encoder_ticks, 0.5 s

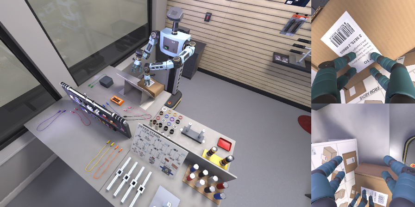R joints 16 18 -13 122 16 -111 -155, 480 -220 949, 37 -2 -93, -93 7 -37, 81, tips 19 -49 131, 19 48 131, -19 48 131, -19 -48 131. L joints 82 2 -100 62 86 -76 -73, 520 -28 886, 3 0 -100, 70 71 2, 28, tips 19 22 131, 19 -22 131, -19 -22 131, -19 22 131. Torso joints 732. Base. Camera 1385 678 1930, -51 -34 -79, -58 81 3
2229,2252,1901,3435,2227,782,287,81,19,-49,131,19,48,131,-19,48,131,-19,-48,131,2981,2071,909,2754,3029,1181,1215,28,19,22,131,19,-22,131,-19,-22,131,-19,22,131,732,0,0,2048

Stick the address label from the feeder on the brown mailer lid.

2230,2252,1900,3432,2227,783,286,81,19,-49,131,19,49,131,-19,49,132,-19,-49,131,2963,2080,902,2778,3013,1194,1233,28,19,22,132,19,-21,131,-19,-22,131,-19,22,131,732,0,0,2048
